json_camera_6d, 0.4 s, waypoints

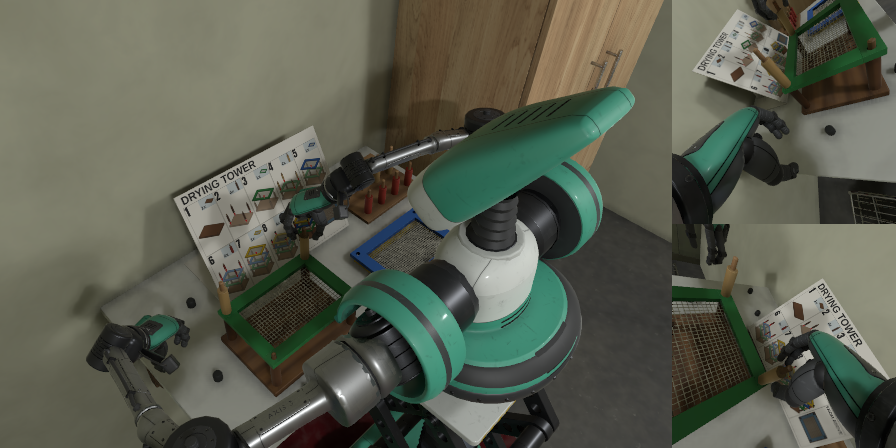R -72 23 1292, -5 70 71, -99 -14 7, 34, tips 15 23 124, 24 71 125, 6 71 125, -10 40 60, -21 39 54. L -336 267 1156, -2 66 75, -34 70 -62, 47, tips 14 -16 124, 23 -78 125, 6 -78 125, -10 -40 66, -22 -39 59. Base. Camera 1139, 2 -70 -71
{"right": {"position": [-0.072, 0.023, 1.292], "rotation": [-0.146, 0.703, -0.696, -0.988, -0.140, 0.065], "gripper": 0.034, "thumb": [0.015, 0.023, 0.124], "index": [0.024, 0.071, 0.125], "middle": [0.006, 0.071, 0.125], "ring": [-0.010, 0.040, 0.060], "little": [-0.021, 0.039, 0.054]}, "left": {"position": [-0.336, 0.267, 1.156], "rotation": [0.939, 0.271, -0.210, -0.342, 0.702, -0.625], "gripper": 0.047, "thumb": [0.014, -0.016, 0.124], "index": [0.023, -0.078, 0.125], "middle": [0.006, -0.078, 0.125], "ring": [-0.010, -0.040, 0.066], "little": [-0.022, -0.039, 0.059]}, "base": [0.000, 0.000, 0.000]}

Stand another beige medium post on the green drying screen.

{"right": {"position": [-0.045, -0.042, 1.303], "rotation": [-0.145, 0.703, -0.696, -0.988, -0.140, 0.065], "gripper": 0.035, "thumb": [0.015, 0.022, 0.124], "index": [0.024, 0.072, 0.125], "middle": [0.006, 0.072, 0.125], "ring": [-0.010, 0.040, 0.065], "little": [-0.021, 0.039, 0.058]}, "left": {"position": [-0.336, 0.267, 1.156], "rotation": [0.940, 0.269, -0.211, -0.341, 0.706, -0.621], "gripper": 0.048, "thumb": [0.015, -0.015, 0.124], "index": [0.023, -0.078, 0.125], "middle": [0.006, -0.079, 0.125], "ring": [-0.010, -0.040, 0.066], "little": [-0.021, -0.039, 0.059]}, "base": [0.000, 0.000, 0.000]}
